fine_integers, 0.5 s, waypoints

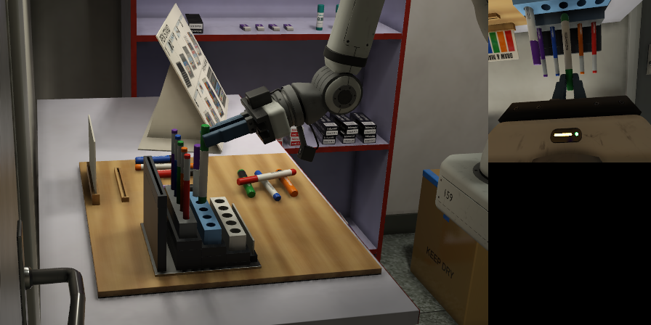R 588 -95 208, 94 -2 -34, 2 100 0, 13. Base. Camera 865 1089 630, -26 -90 -36, -97 26 4
58753,-9534,20795,239,19124,-152,1250,0,0,0

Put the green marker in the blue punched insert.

58753,-9534,19995,207,19167,-177,0,35,-9,9
